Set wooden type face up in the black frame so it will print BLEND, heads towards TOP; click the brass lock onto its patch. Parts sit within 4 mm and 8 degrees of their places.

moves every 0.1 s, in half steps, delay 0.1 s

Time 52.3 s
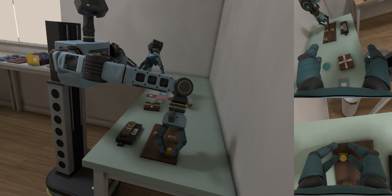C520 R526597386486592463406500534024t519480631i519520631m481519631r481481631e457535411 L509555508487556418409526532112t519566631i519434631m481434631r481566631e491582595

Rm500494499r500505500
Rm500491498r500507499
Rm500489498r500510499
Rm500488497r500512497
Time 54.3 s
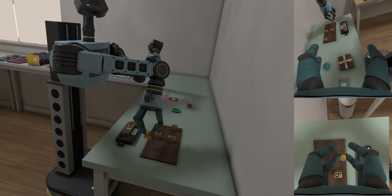C520 R503585398490591461404501527024t519480631i519520631m481514632r481486633e434527395 L509555508487556418409525532112t519566631i519434631m481434631r481566631e491582595

R407502545501494503500
R414508543501494503500
R431514533
R452516524
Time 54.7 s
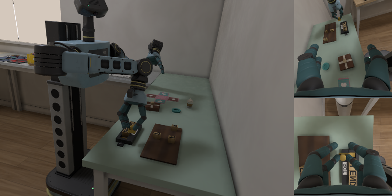C520 R490586404491591460403501524024t519480631i519520631m481514632r481486633e426528392 L508555508487556418409525532112t519566631i519434631m481434631r481566631e491582595

R473516515
R486514507
R494508504500500500500
R497504501
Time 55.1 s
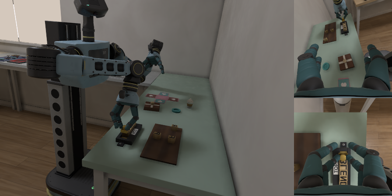C520 R484588407490591460403500523024t519480631i519520631m481514632r481486633e423530391 L509555508487556418409526532112t519566631i519434631m481434631r481566631e491582595

hold
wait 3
R499500502
R499504502
R499508502
